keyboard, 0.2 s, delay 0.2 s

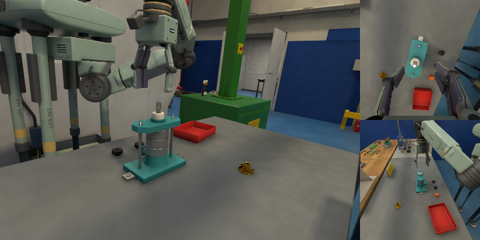R -60 50 496, 0 100 0, -87 0 49, 72. Base. Camera 273, 2 27 96, 100 -7 0

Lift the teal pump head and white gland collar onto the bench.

> d2 f24 s1 e4
